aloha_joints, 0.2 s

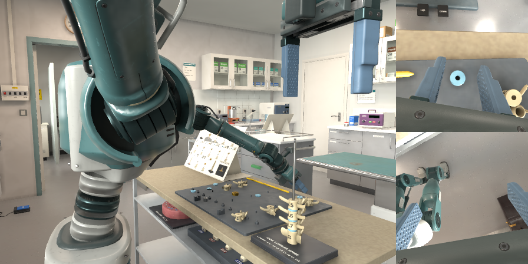R joints 29 121 2 118 -49 104 -155, 258 -384 1255, 0 0 -100, 0 -100 0, 110. L joints 83 26 -115 59 -126 30 64, 718 220 900, 70 -1 -71, -2 -100 0, 41. Torso joints 453. Base. Camera -1 -672 1233, 31 95 -10, 95 -31 -1
[1.442, 0.450, -2.005, 1.022, -2.201, 0.530, 1.123, 0.38, 0.498, 2.114, 0.041, 2.054, -0.854, 1.812, -2.698, 1.00, 0.453, 0.000, 0.000, 0.000]

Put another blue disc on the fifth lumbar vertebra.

[1.426, 0.443, -2.003, 1.009, -2.220, 0.524, 1.137, 0.38, 0.499, 2.114, 0.041, 2.055, -0.854, 1.812, -2.698, 1.00, 0.453, 0.000, 0.000, 0.000]
